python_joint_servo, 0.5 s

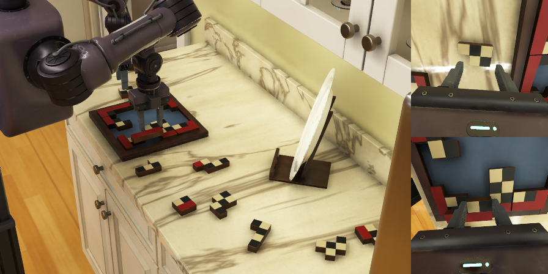R joints 105 -1 -125 96 -54 12 -78, 416 32 63, 0 -1 -100, 99 -11 0, 46. L joints 99 55 -122 95 -66 3 -66, 481 328 55, 0 0 -100, -25 -97 0, 60. Torso joints 859. Base. Camera -377 -1386 1096, 48 68 -55, 82 -57 0
right.servo_j([1.839, -0.015, -2.180, 1.668, -0.942, 0.206, -1.368])
right.gripper.move(0.046)
left.servo_j([1.733, 0.964, -2.127, 1.649, -1.143, 0.056, -1.151])
left.gripper.move(0.060)
torso.move(0.859)
base.move(0.000, 0.000, 0.000)

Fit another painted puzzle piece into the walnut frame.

right.servo_j([1.827, -0.009, -2.181, 1.669, -0.932, 0.196, -1.363])
right.gripper.move(0.036)
